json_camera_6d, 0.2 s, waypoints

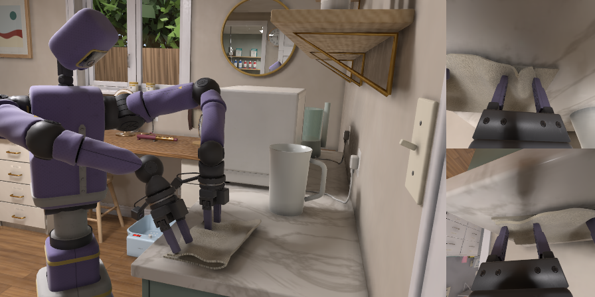R -92 209 809, 41 91 -2, 42 -17 89, 42. L -26 187 936, 2 98 18, 42 -17 89, 42. Camera 1280, 4 -98 -21
{"right": {"position": [-0.092, 0.209, 0.809], "rotation": [-0.810, 0.368, 0.456, 0.422, -0.172, 0.890], "gripper": 0.042}, "left": {"position": [-0.026, 0.187, 0.936], "rotation": [-0.908, -0.059, 0.415, 0.419, -0.166, 0.893], "gripper": 0.042}}

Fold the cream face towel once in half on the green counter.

{"right": {"position": [-0.095, 0.210, 0.804], "rotation": [-0.812, 0.366, 0.456, 0.422, -0.172, 0.890], "gripper": 0.042}, "left": {"position": [-0.025, 0.189, 0.940], "rotation": [-0.908, -0.058, 0.416, 0.419, -0.169, 0.892], "gripper": 0.042}}
